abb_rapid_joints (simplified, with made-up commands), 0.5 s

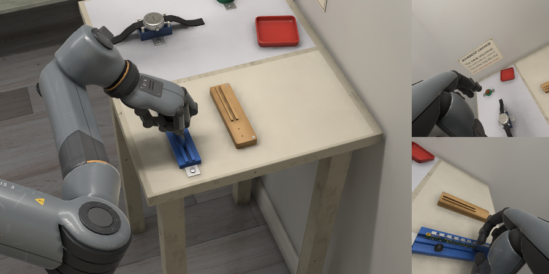R joints 48 49 -69 117 23 -99 112, 551 -134 889, 7 -2 -100, 79 -60 7, 4, tips 17 32 107, 25 61 108, 6 44 75, -13 41 66. L joints 74 58 -45 118 64 -98 68, 573 99 1174, 0 0 -100, -100 0 0, 96, tips 17 13 122, 29 -106 123, 6 -107 125, -18 -107 121. Torso joints 652. Base. Camera 163 -846 1798, 36 55 -76, 84 -55 0
T_ROB_R: MoveAbsJ [48.0,49.1,-69.3,117.2,22.6,-99.5,111.8], v10, fine, tool0;
T_ROB_R: g_MoveTo 4.3;
T_ROB_R: Set_thumb [17.2,31.5,107.5];
T_ROB_R: Set_index [25.2,60.6,107.9];
T_ROB_R: Set_middle [5.6,44.0,74.6];
T_ROB_R: Set_ring [-13.2,40.8,66.3];
T_ROB_L: MoveAbsJ [73.6,57.7,-44.8,118.1,63.7,-97.6,67.8], v10, fine, tool0;
T_ROB_L: g_MoveTo 96.0;
T_ROB_L: Set_thumb [16.9,12.7,122.0];
T_ROB_L: Set_index [29.1,-106.0,123.5];
T_ROB_L: Set_middle [5.6,-106.9,124.6];
T_ROB_L: Set_ring [-18.0,-107.0,121.0];
Set_torso [651.8];
Set_base [0.0,0.0,0.0];

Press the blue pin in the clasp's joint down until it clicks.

T_ROB_R: MoveAbsJ [47.1,48.2,-70.4,115.2,21.3,-97.7,112.1], v30, fine, tool0;
T_ROB_R: g_MoveTo 4.4;
T_ROB_R: Set_thumb [17.2,31.3,107.6];
T_ROB_R: Set_index [25.2,61.4,109.6];
T_ROB_R: Set_middle [5.6,44.0,74.7];
T_ROB_R: Set_ring [-13.2,40.8,65.8];
T_ROB_L: MoveAbsJ [73.6,57.6,-44.9,117.8,63.7,-97.5,67.7], v10, fine, tool0;
